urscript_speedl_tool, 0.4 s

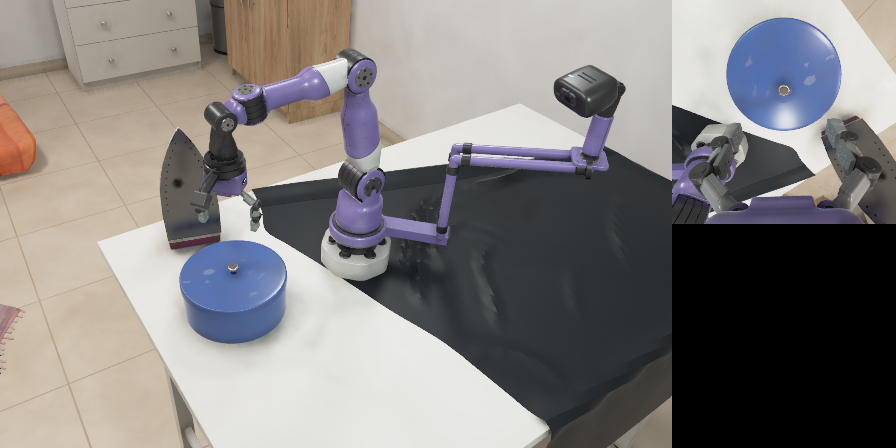R -161 653 837, 0 100 0, -98 0 22, 82. Camera 1716, 2 61 79, 100 -4 0

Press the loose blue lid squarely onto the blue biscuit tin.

speedl(in_tool([0.000, 0.000, -0.005, 0.00, 0.00, 0.00]), a=5)
rq_move(0)
